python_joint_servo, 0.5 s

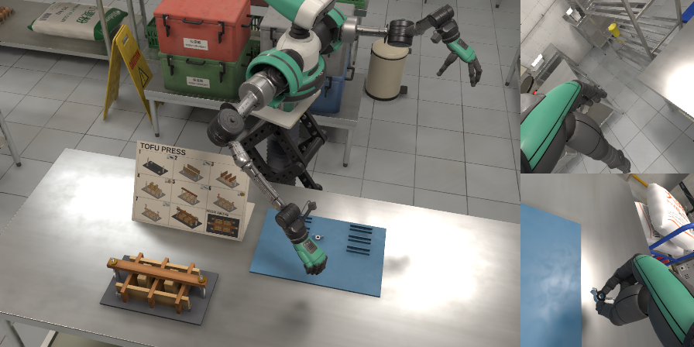R joints 53 96 -83 86 98 -22 -1, 396 -607 892, -1 1 -100, 98 -21 -1, 5, tips 15 32 124, 16 59 125, 7 45 63, -10 43 56, -22 42 51. L joints 90 20 -48 81 49 -105 42, 574 90 1274, 0 0 -100, -100 0 0, 96, tips 15 12 123, 21 -106 124, 4 -106 125, -13 -107 122, -28 -104 102. Torso joints 332. Base. Camera 764 -1621 2330, -35 63 -69, 87 49 1
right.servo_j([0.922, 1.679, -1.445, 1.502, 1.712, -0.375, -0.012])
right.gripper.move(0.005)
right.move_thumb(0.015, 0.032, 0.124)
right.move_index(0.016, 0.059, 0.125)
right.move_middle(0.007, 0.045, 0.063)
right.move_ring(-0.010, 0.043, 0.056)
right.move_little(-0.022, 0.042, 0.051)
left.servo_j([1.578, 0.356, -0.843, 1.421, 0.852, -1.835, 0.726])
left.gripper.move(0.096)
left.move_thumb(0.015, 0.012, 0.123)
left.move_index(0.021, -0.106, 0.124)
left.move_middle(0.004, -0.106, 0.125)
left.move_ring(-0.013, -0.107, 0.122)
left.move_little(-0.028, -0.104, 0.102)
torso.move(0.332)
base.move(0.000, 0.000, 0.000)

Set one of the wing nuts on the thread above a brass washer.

right.servo_j([0.938, 1.826, -1.496, 1.640, 1.156, -0.431, 0.828])
right.gripper.move(0.000)
right.move_thumb(0.016, 0.038, 0.123)
right.move_index(0.017, 0.052, 0.124)
right.move_middle(0.007, 0.044, 0.066)
right.move_ring(-0.010, 0.042, 0.059)
right.move_little(-0.021, 0.041, 0.053)
left.servo_j([1.581, 0.355, -0.842, 1.421, 0.852, -1.836, 0.726])
torso.move(0.331)
